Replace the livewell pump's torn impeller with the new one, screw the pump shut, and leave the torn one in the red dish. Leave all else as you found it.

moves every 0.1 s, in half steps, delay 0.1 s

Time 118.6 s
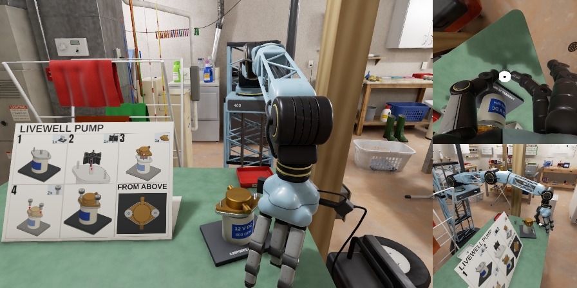C521 R533599346500600501446500416021t500476675i530594676m500521677r470595676e537507459

Rt500499500m500501500
hold
Rt500499500
Rt500499500m500501500
Rt500497500m500503500
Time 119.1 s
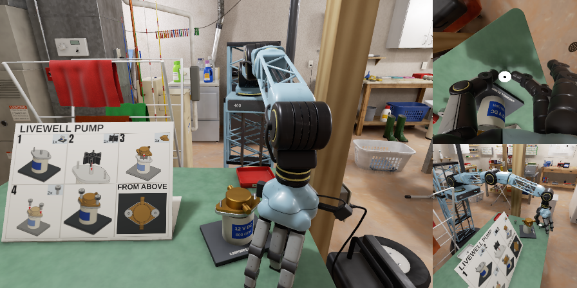C521 R533600346500600500446500416024t500475675i530594676m500522678r470595676e537507459

Rt500492500i500510495m500507500r500510495
Rt500493500i500517491r500519489
Rt500496500i500517491r500520488
Ri500516490r500518488
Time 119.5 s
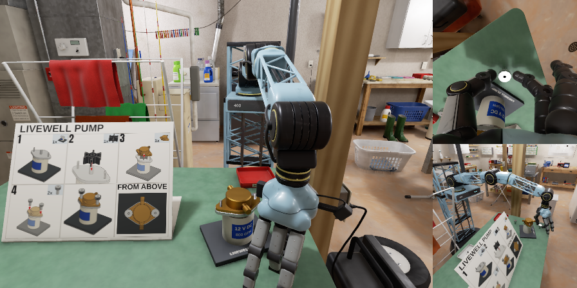C521 R533600346500600500446500416037t500469675i530607670m500529678r470608669e537507459

Ri500514490r500511492
Ri500510492r500507494
Ri500506495
Ri500503497r500503497
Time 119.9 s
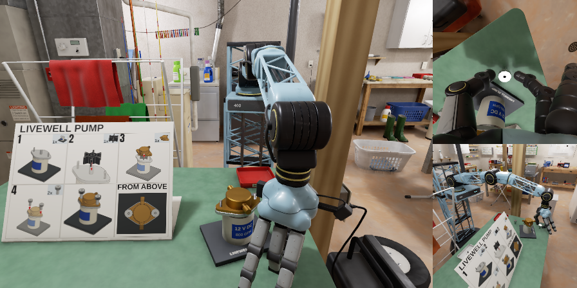C521 R533600346500600500446500416038t500468675i530622660m500530678r470622660e537507459

R500496500t500497500m500503500
R501478502499502498500t500494500m500506500r500501499
R501456502496506497500t500491500i500504497m500509500
R499434503490520494500t500489500m500511500e480418518
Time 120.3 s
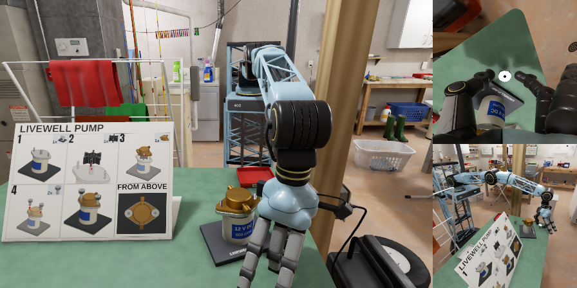C521 R533597346501600500445500416046t500465675i530621660m500533678r470624657e537503460

R497426504485536490500t500488500i500503497m500511500e475392530
R496420505481546487500t500490500i500501499m500510500
R497422506481548486500
R492430511480548488500
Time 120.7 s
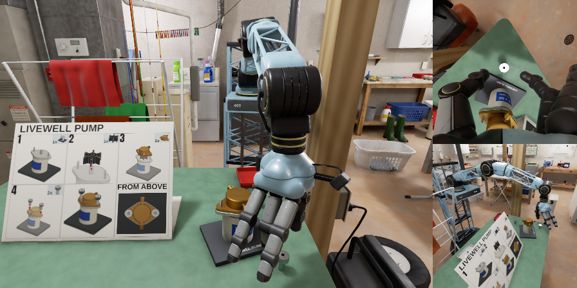C521 R533582346506599488426496433070t500453675i530625656m500546678r470624657e533480468

R485438518478548489500
R479450528477546492500
R472462536478546494500
R465478545476546495500
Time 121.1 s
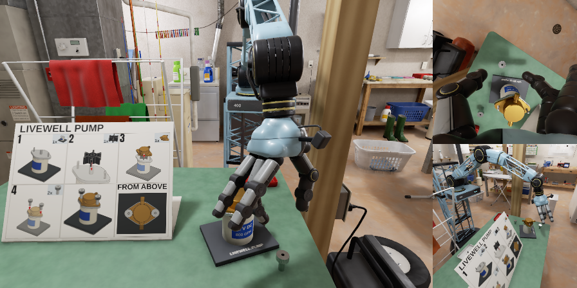C521 R529571350505596471407494463074t500451675i530625656m500548678r470624657e533459479

R459488553476546498500
R452494561475548500500
R450498562476548502500
R452502561478546501500
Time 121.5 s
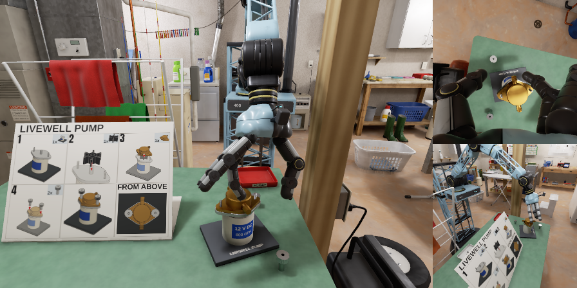C521 R522568359497590456401492492074t500451675i530625657m500548678r470624657e537446488

R455504555480542502500
R469512538485530502500
R486522519492516502500
R494520506
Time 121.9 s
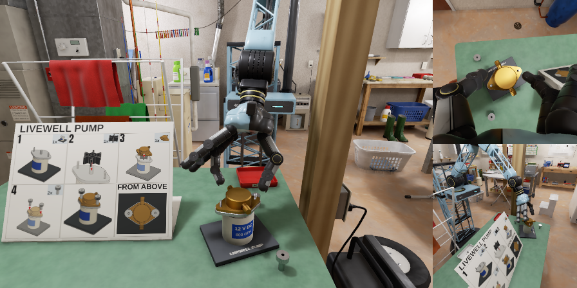C521 R512569370482582446403494523074t500451675i530625657m500548678r470624657e548439495

R498510501501502502500
hold
hold
hold
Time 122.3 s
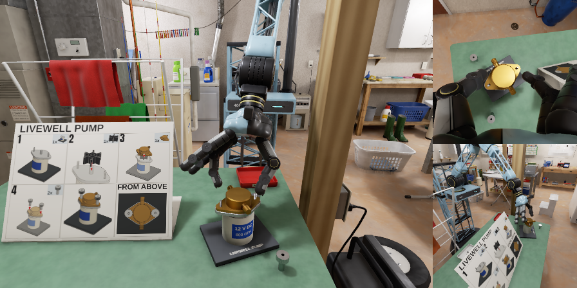C521 R512571371481582446403493525074t500451675i530625657m500548678r470624657e550440494

R500500500
R500506500t500501500m500499500
R500520500t500505500i500498502m500493500r500498502
R500532500t500502500i500499500m500499500r500501500
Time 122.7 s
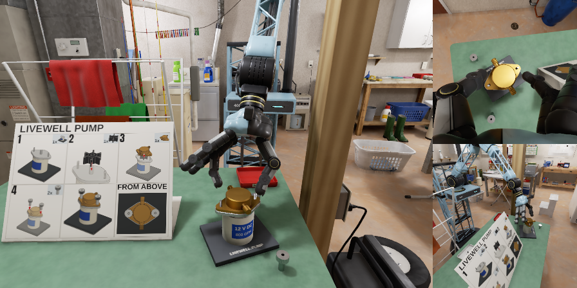C521 R512572371480582447403493525073t500451675i530625657m500548678r470624657e550441493

R501534502t500504500i500499501m500495500r500500501
R501524502t500499500i500501499m500501500r500500499
hold
Rr500501499
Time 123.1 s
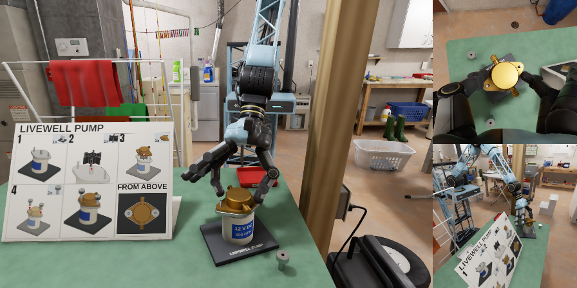C521 R512578371481582447403493525067t500454675i530624657m500544678r470624658e550443491

hold
R500500500t500504500m500496500
Rt500507500m500493500
Rt500510500m500490500
Rt500502500m500498500
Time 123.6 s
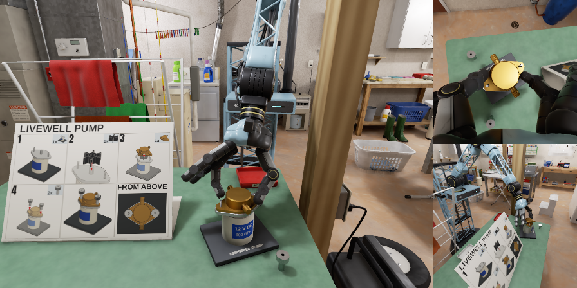C521 R512578371481582447403493525061t500457675i530625657m500540678r470625657e550443491

Rt500505499i500496503m500491498r500496503
Rt500510498i500493506m500482496r500493506
Rt500514497i500492506m500477494r500492506
Ri500492506r500492506
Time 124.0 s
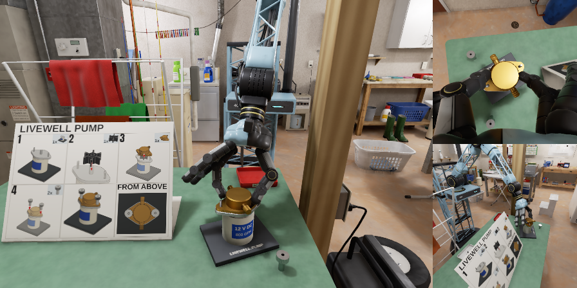C521 R512578371481582447403493525055t500460675i530620661m500537678r470620661e550443491

R500498500t500516497i500492506m500476494r500492506
R500494500i500492505r500492505
R500488500i500492505r500492505
R500480500i500492505r500492505
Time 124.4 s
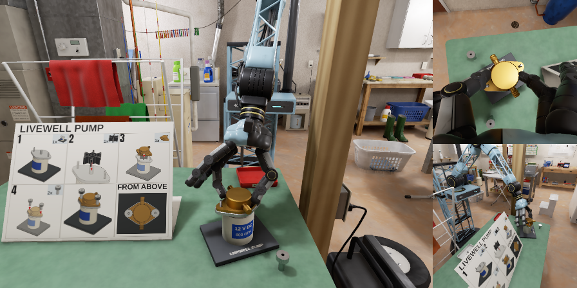C521 R512578371481582447403493525054t500460675i530611667m500537678r470611667e550443491

R500474500i500492505r500492504
R500472500i500492504r500492504
R501468502i500491504r500493504
R501466502
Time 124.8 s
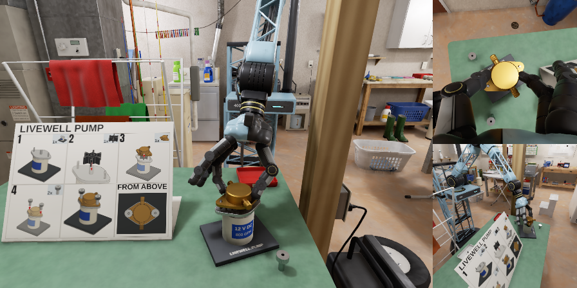C521 R512574371481582447403493525054t500460675i530600673m500537678r470600673e550441493

R501472502i500496502r500495503
hold
R498496501
hold
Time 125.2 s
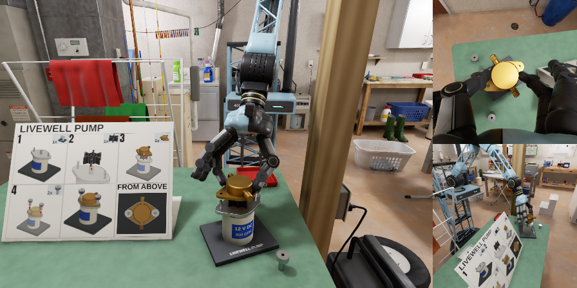C521 R512570371481582447403493525054t500460675i530595676m500537678r470595676e550439495

hold
hold
R501476502
R499450503500502500500
R499420510500506500500
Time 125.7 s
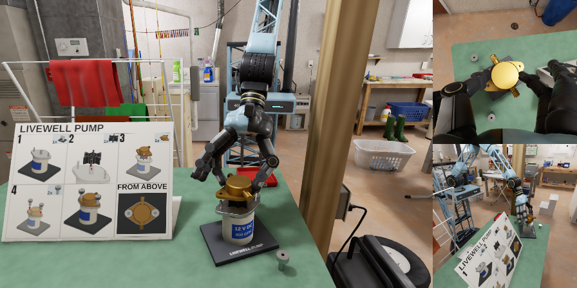C521 R512569371481582447403493525054t500460675i530595676m500537678r470595676e550439495

R496410518500508500500
R493406532500508500500
R485414550500510500500e512452562
R479428569500510500500
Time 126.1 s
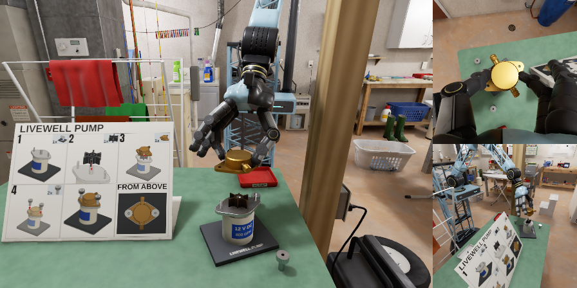C521 R510550375478582447405493530054t500460675i530595676m500537678r470595676e555429507

R475446583501510502500
R473466595501508502500
R471482603500508500500
R467496608502508499500
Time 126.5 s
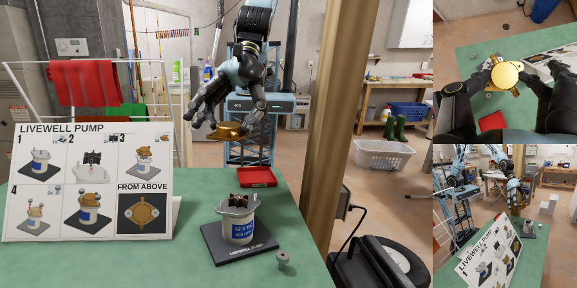C521 R505540392474582449407493536054t500460675i530595676m500537678r470595676e555419522

R467508605502510499500
R472524601503510501500
R474540593501510502500
R477558577501510502500
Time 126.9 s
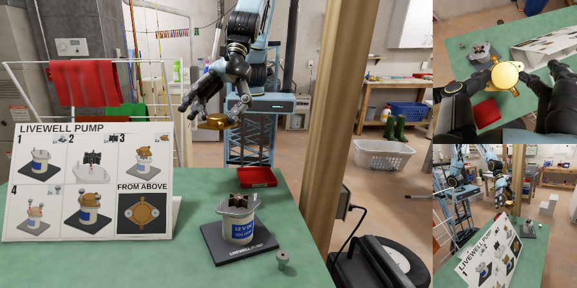C521 R499543414471582450409493541054t500460675i530595676m500537678r470595676e555414532

R482574563502510499500
R488590544502510499500
R492600530503510501500
R495606516501508502500
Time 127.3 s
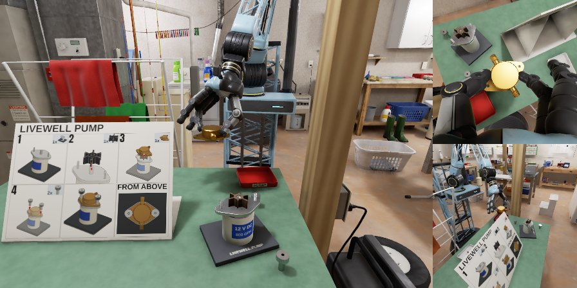C521 R495559425468582453412493548054t500460675i530595676m500537678r470595676e556418525

R499606507500508500500
R499606503500508500500
R501608502500508500500
R504604500500506500500e508566415
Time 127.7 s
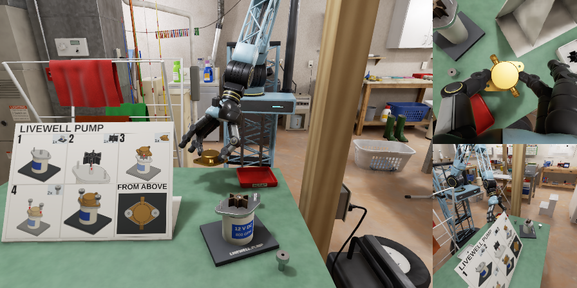C521 R494581427465582455415493553054t500460675i530595676m500537678r470595676e557429507

R501592502500506500500e509564426
R501568502500504500500
R501546502
R500528500
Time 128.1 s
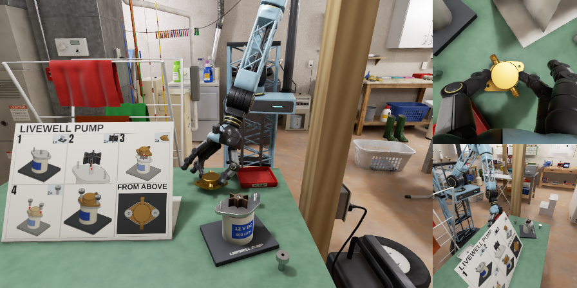C521 R495598427463582457417493556054t500460675i530595676m500537678r470595676e559439496

R500524500t500512498m500482496
Rt500504499m500494499
Rt500499500m500500501
R500504500m500501500
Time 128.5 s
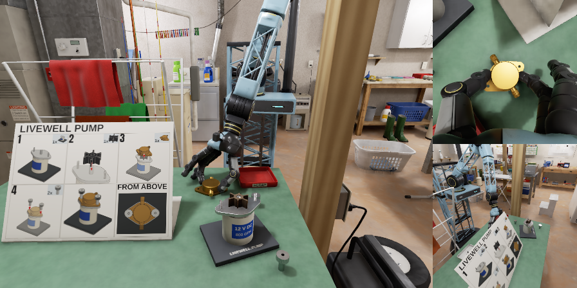C521 R495603427463582456417493556055t500460675i530595676m500538678r470595676e558442492

Rt500499500
Rt500499500
Rt500496500m500502500
Rt500492500i500510495m500506500r500508496
Rt500491500i500520489m500508499r500516491
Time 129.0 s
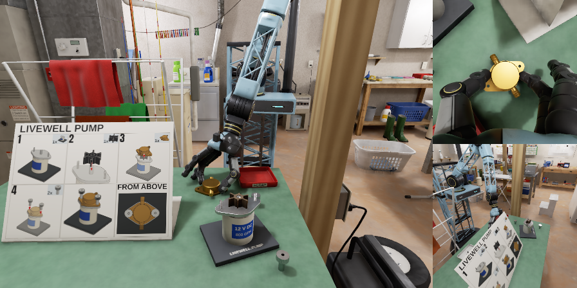C521 R495603427463582456417493556059t500458675i530595676m500540678r470595676e558442492

Rt500495500i500520488m500506500r500524485
Ri500518488m500502500r500520487
Ri500511492r500513491
Ri500507494r500506495
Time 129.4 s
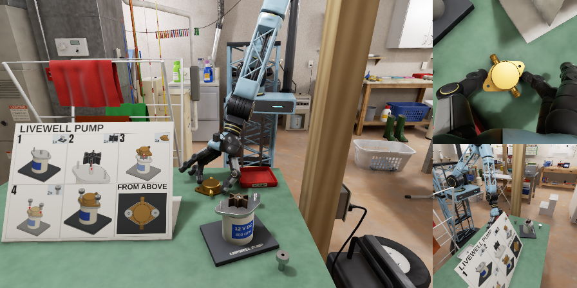C521 R495603427463582456417493556073t500451675i530619662m500547678r470620661e558442492

Ri500504497r500503497
Rr500503497
Rr500504496
hold
R500496500
R500478500r500505496
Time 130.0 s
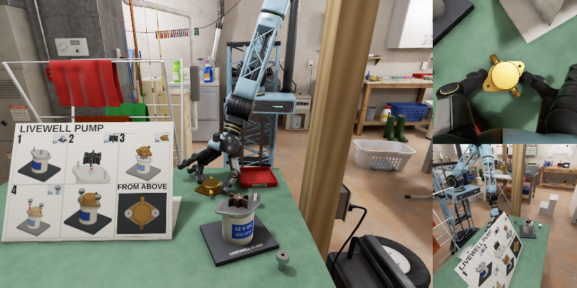C521 R495603427463582456417493556072t500451675i530625657m500547678r470622660e558442492

R501458502t500502500m500498500r500503497
R501436502t500505500m500495500
R499424503500498500500t500509500m500492500
R497406499500494500500t500511500m500490500
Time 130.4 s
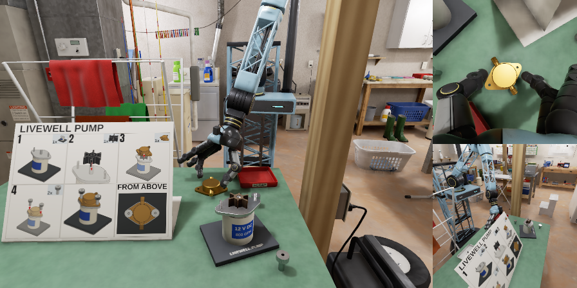C521 R495596427463582456417493556069t500453675i530624657m500545678r470624657e559437498

R498396501500492500500t500501500m500497500
R498388501500490500500t500506499i500497502m500490498r500496503
R500390500500490500500t500502500i500500499m500498500r500501500
R501390493501490502500t500504500i500501499m500497500
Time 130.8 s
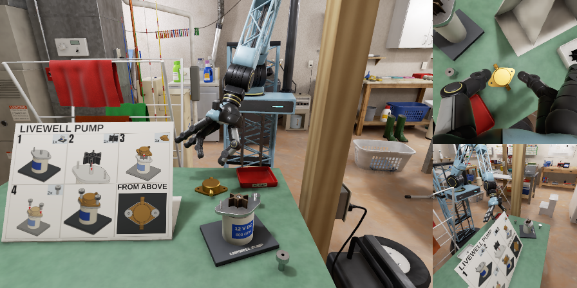C521 R495575427466582454414493551054t500460675i530623658m500537678r470623658e557424514

R504392486503490501500t500503500i500501499m500496500r500501499
R509398472502490499500t500509499i500497503m500485497r500494505
R510408457500490500500t500501501i500501500m500500501r500501500e485478547
R516426438500488500500m500504501
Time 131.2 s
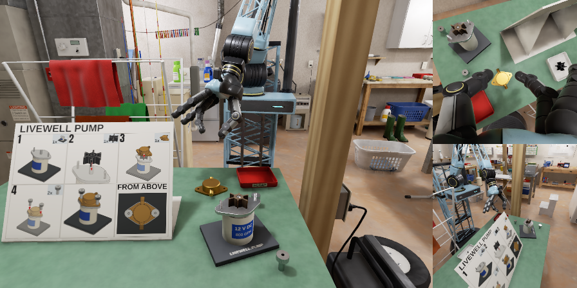C521 R496551423470582452411493544037t500466675i530623658m500526676r470622659e555414532

R522442421501488502500
R526460407500490500500t500499500r500501499
R532478397500490500500
R531490396498490501500
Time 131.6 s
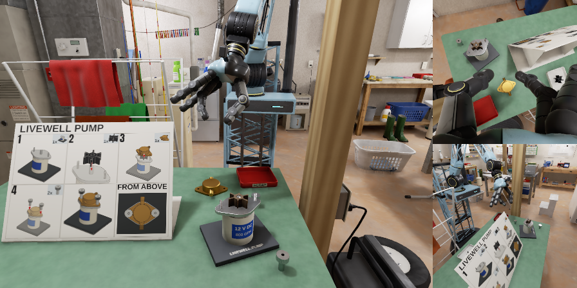C521 R501540406473582450407492537045t500465676i530625657m500533678r470625657e554416527

R530496394498490501500
R533502395498490501500
R529510397498490501500
R527530409498488501500
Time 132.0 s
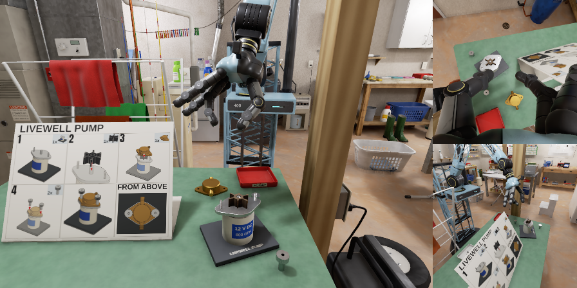C521 R508540385476582449405491531045t500465676i530625657m500533678r470625657e555425513

R522552425497488499500
R512580452497488499500
R504600475497490499500
R501606493498490501500
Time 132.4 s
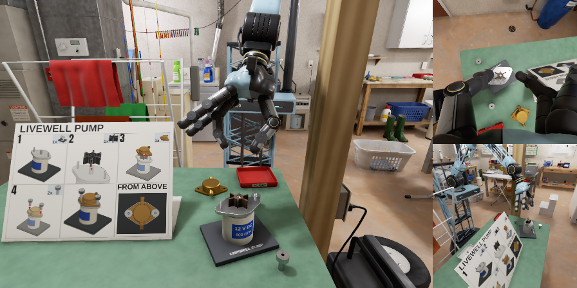C521 R511550371479582447403491524045t500465676i530625657m500533678r470625657e553432503

R500598500498492501500
R499576503499494498500
R499554503
R497526504
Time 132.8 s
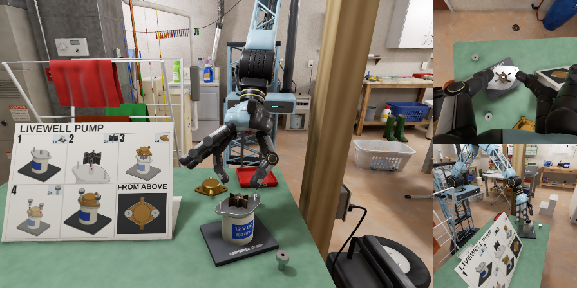C521 R512569370482582446402491518045t500465676i530625657m500533678r470625657e548439495

hold
hold
hold
hold
